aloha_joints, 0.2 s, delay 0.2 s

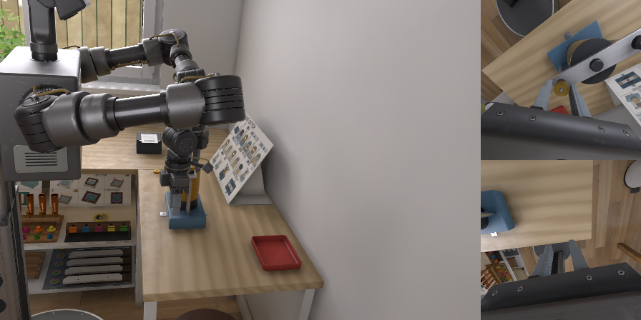R joints 108 25 -115 135 -67 0 16, 380 -181 961, 0 0 -100, 1 -100 0, 32. L joints 107 3 -107 101 -71 14 139, 471 22 994, 0 0 -100, 76 65 0, 33. Torso joints 754. Base. Camera 162 -1164 1556, 35 85 -39, 94 -32 13
[1.872, 0.049, -1.865, 1.762, -1.243, 0.243, 2.418, 0.30, 1.892, 0.433, -2.001, 2.361, -1.163, 0.007, 0.287, 0.29, 0.754, 0.000, 0.000, 0.000]

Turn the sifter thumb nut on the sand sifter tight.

[1.873, 0.047, -1.864, 1.759, -1.245, 0.246, 2.662, 0.15, 1.893, 0.434, -2.001, 2.362, -1.163, 0.008, 0.287, 0.29, 0.754, 0.000, 0.000, 0.000]
